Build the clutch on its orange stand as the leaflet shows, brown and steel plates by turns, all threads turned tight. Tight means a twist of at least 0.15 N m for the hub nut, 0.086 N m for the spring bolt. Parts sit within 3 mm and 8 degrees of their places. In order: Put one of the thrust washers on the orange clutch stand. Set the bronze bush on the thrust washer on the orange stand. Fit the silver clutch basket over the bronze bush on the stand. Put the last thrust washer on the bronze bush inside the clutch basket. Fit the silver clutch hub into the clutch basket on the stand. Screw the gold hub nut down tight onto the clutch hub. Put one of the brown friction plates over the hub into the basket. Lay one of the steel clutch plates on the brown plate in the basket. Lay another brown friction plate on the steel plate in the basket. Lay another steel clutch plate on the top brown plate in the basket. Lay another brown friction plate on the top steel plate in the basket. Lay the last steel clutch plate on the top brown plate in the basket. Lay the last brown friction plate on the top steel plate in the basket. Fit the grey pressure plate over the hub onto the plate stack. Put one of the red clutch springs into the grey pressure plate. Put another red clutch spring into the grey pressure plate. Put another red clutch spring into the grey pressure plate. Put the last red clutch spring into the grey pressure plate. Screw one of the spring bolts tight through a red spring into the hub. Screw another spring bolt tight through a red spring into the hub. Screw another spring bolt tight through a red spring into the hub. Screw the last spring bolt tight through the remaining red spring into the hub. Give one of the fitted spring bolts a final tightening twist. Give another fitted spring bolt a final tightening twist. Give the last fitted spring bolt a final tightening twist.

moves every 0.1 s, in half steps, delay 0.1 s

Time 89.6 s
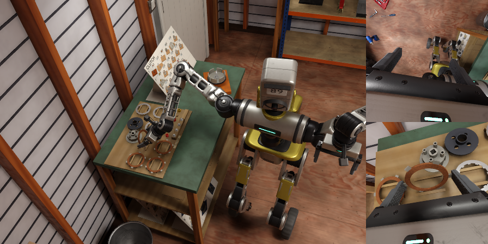C548 R409866548435573522532500595107e472789592 L603766423500600500412500547110e656739464

R517498493490500476500
R518498494491500477500
R519500493490500476500
R518502492492500475500
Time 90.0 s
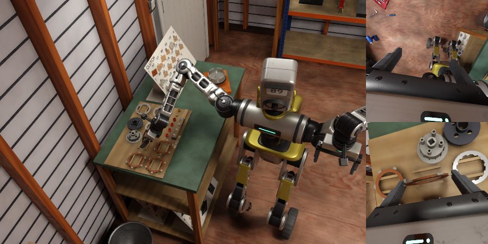C548 R413865547450585516532500595107e474787593 L603766423500600500412500547110e656739464

R518504492492500475500
R518504492490500476500
R518506494490500476500
R518508494490500476500
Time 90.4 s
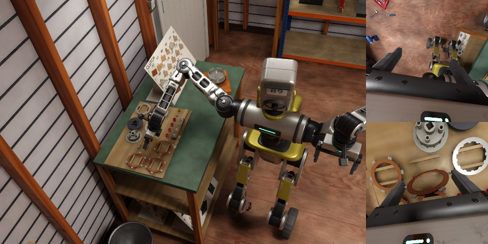C548 R417866545467594511532500595107e474787593 L603766423500600500412500547110e656739464

R518510494491500477500
R515512494491500477500
R515514494492500475500
R513514495492500475500
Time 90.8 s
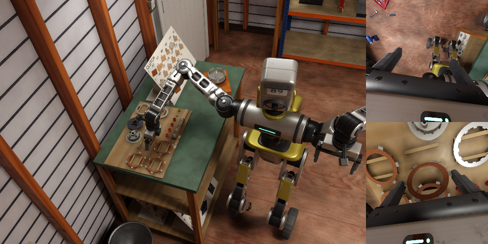C548 R420869544485599505532500595107e472788592 L603766423500600500412500547110e656739464

R511514496490500476500e491518496
R510516497490500476500e486520492
R508516498493500476500
R506514499493500476500
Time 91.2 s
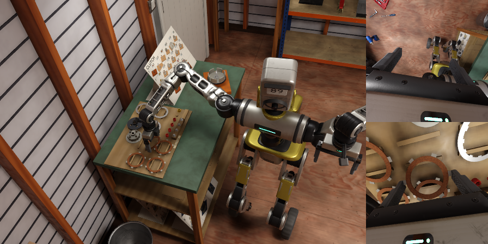C548 R422872543504600498532500595107e469791590 L603766423500600500412500547110e656738464

R506510499490500476500
R503508498491500477500
R502506499495500487500
hold
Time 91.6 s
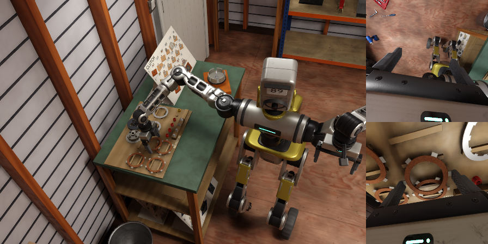C548 R423874543520598493532500595107e466793587 L603766423500600500412500547110e656739464

hold
R504486500502488503500
R511476498503478505500
R524482493502472508500
